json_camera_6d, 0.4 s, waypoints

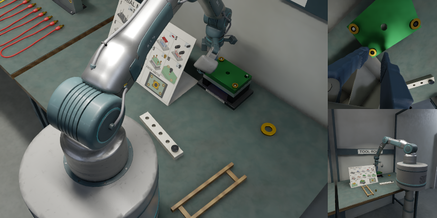R 184 -162 1423, 1 62 79, -10 78 -61, 35. Base. Camera 1156, 0 -62 -79
{"arm": {"position": [0.184, -0.162, 1.423], "rotation": [0.995, 0.077, -0.070, -0.104, 0.782, -0.614], "gripper": 0.035}, "base": [0.000, 0.000, 0.000]}

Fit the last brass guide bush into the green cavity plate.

{"arm": {"position": [0.144, -0.091, 1.368], "rotation": [0.994, 0.085, -0.072, -0.111, 0.780, -0.616], "gripper": 0.035}, "base": [0.000, 0.000, 0.000]}
